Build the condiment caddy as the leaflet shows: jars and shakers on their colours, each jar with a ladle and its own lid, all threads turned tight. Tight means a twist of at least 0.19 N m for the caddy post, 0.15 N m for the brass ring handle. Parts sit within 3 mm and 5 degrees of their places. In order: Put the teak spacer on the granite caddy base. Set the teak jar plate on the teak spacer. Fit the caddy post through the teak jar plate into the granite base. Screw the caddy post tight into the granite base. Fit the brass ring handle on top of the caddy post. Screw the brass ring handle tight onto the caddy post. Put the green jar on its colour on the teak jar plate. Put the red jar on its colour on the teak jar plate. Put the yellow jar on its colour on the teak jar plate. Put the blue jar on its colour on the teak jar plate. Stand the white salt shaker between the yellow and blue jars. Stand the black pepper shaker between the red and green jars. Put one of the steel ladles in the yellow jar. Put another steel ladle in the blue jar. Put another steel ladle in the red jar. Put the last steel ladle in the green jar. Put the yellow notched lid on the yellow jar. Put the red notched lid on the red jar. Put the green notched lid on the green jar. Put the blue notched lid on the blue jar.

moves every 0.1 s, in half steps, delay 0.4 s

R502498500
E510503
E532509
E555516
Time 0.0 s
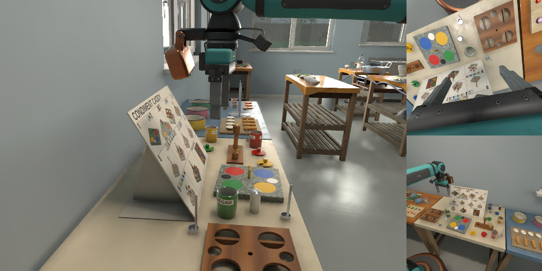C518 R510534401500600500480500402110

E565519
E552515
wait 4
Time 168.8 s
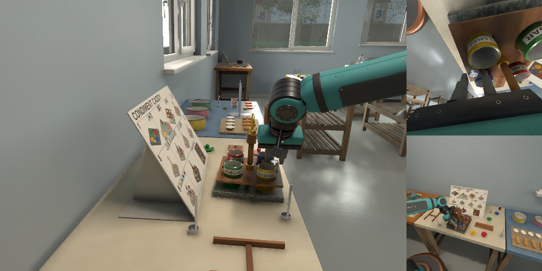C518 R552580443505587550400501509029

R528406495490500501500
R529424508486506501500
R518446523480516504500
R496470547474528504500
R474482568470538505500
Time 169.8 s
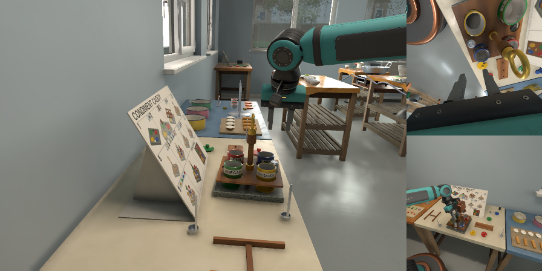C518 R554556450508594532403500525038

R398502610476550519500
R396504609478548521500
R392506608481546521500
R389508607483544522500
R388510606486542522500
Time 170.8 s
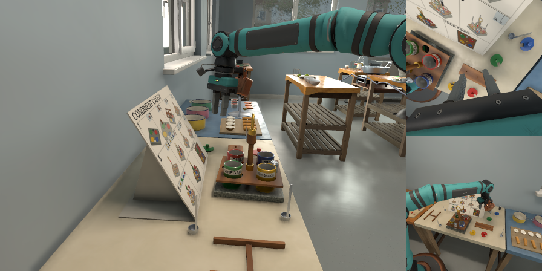C518 R511559497490599493445500584038

R386530600493528523500
R384534599494526523500
R387540597495522524500
R391544591498520522500
R400548579499514520500
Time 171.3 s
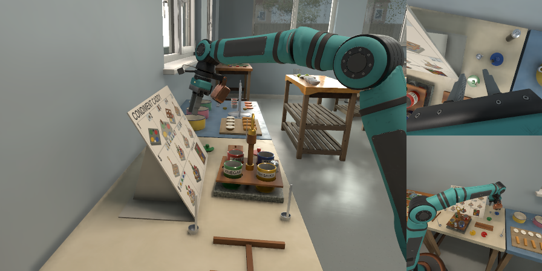C518 R489563518473596490467500594038

R416546565500510518500
R432542551500506514500
R454532533500502510500
R471522520
R485512506501500504500
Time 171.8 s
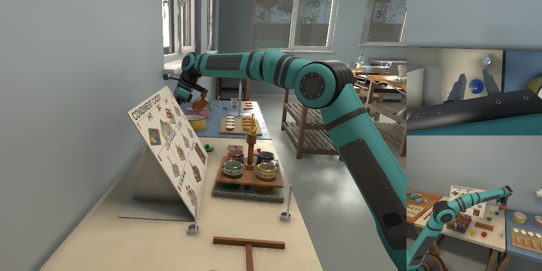C518 R463573540456590492483500599038

hold
hold
hold
R502496498
hold
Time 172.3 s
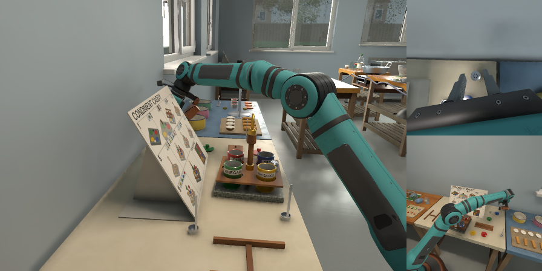C518 R454580547451587493485500599038

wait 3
R501494496
hold
hold
R500514498
R500532498
R500544498
R500538498
R500522498
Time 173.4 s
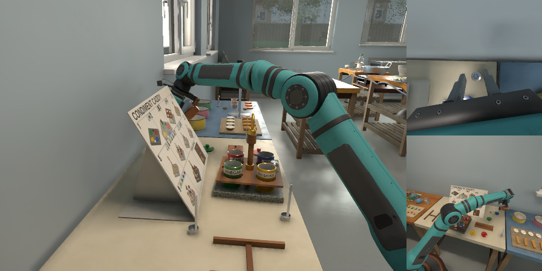C518 R454580546451587493485500599038

hold
hold
R502496498500500500462
hold
hold
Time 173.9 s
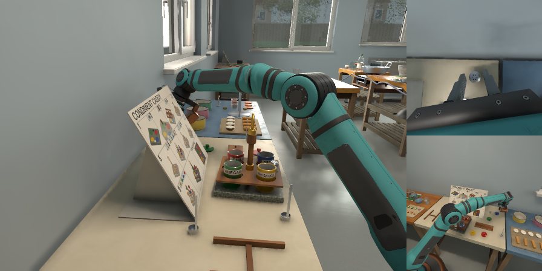C518 R454587546451587493485500599038

hold
hold
hold
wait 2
R505480497500498500500
R513466496500494500500
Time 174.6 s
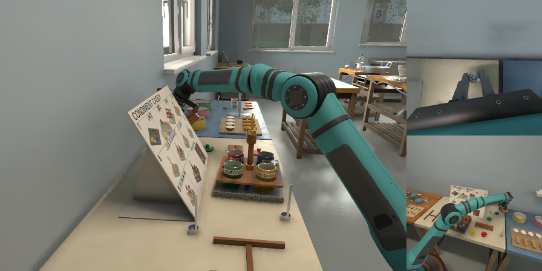C518 R454588547451587493485500599025

R532450491500486500500
R553444484500474500500
R577436469500460500500
R596430454500450500500
R609428432500444500500
R614428413500442500500
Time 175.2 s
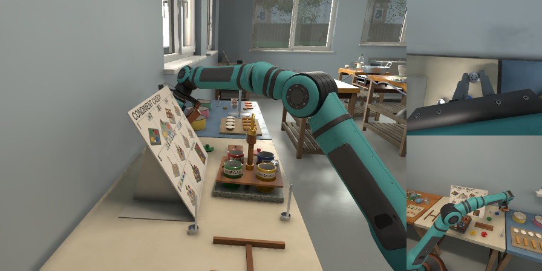C518 R457583546451587490480500598025

R610430395500442500500
R602436381498446499500
R591442371498450499500
R581448362498454499500
R572454356499458499500
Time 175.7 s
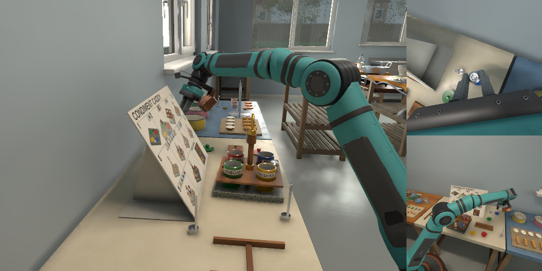C518 R478569534457587474446499584025

R565460351500462497500
R557468348502464499500
R554474345500466500500
R548484343500466500500
R548492343499468498500
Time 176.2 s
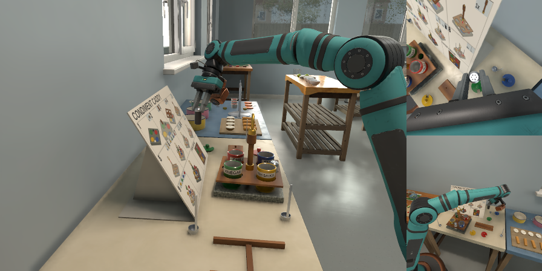C518 R496558506469586460420499561025

R547506343499466498500
R549518346499464498500
R550536362500462500500
R549550382500464500500
R544562418500468500500
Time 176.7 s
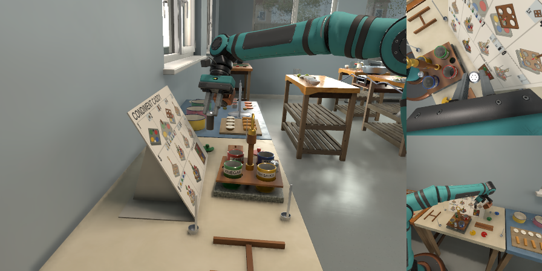C518 R506554474480587454408499539025

R536566447500476500500
R524556472500484500500
R512542486
R505522493
hold
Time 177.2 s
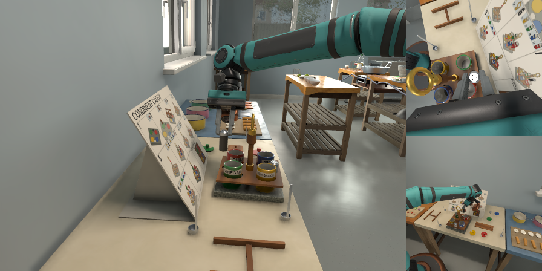C518 R516564448492587451401499515025

hold
hold
hold
R502500498
R502504500
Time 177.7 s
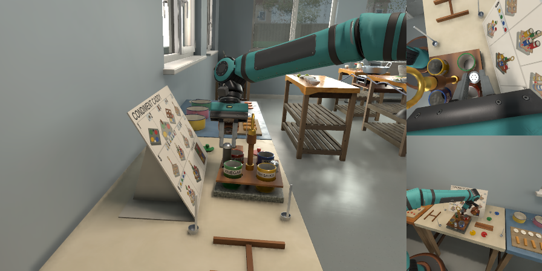C518 R518571446495587450400499509025

R502508500
R502510500
R502512498
R502512498
R502512498
R502512498
R502512498
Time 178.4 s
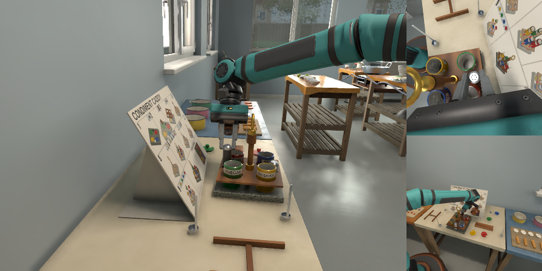C518 R518573446495587450400499510025

R502512498
R502512498
R502510498
R500510498
R500510498
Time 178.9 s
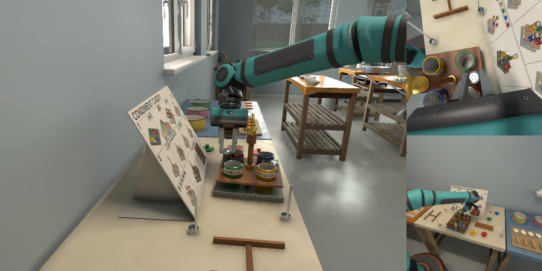C518 R518576446495587450400499510025

R500512498
R502512498
R502512498
R502512498
R502510498
